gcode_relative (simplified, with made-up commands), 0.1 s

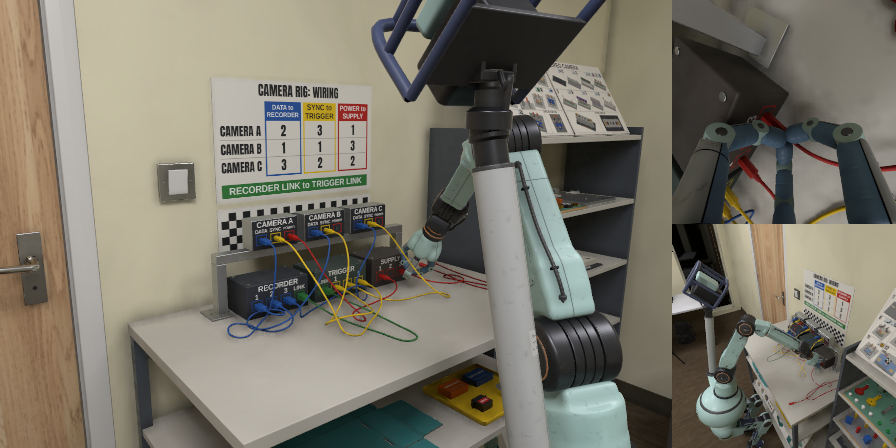R 547 -231 883, 55 -1 -83, -83 2 -55, 1, tips 0 -6 129, 8 5 134, -8 5 134. Base. Camera -403 773 1296, 77 -61 -20, -62 -79 0

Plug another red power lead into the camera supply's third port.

G91 G1 X-2.4 Y0.4 Z0.5 A0.0 B0.0 C0.0 S0.0
